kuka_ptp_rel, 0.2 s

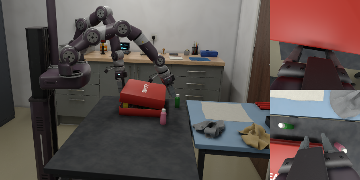R joints -2 51 11 75 0 19 0, 643 -171 140, 41 1 -91, 3 -100 0, 45. L joints -29 24 27 117 -20 6 35, 354 38 117, 12 -3 -99, -23 -97 0, 80. Torso joints 751. Base. Camera 265 -1611 586, 10 96 -28, 99 -10 1

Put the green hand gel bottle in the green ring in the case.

R: PTP_REL {A1 -3.19, A2 3.35, A3 -1.61, A4 -4.64, A5 -0.73, A6 2.32, A7 1.08}
L: GRIP(73.9)
